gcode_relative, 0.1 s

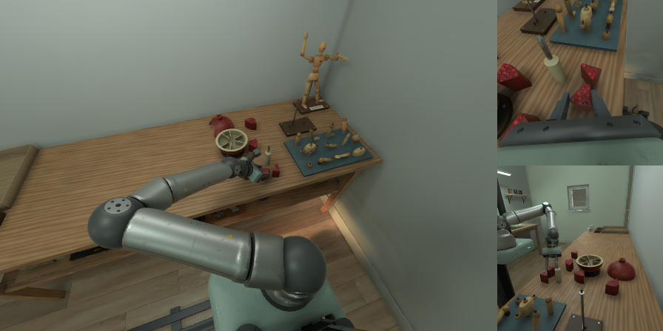R 450 -97 49, 22 -70 -68, -95 -30 0, 40. Camera 3 126 736, 57 -20 -79, -33 -94 0

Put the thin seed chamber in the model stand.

G91 G1 X1.1 Y0.6 Z5.0 A0.0 B0.1 C1.0 S30.4
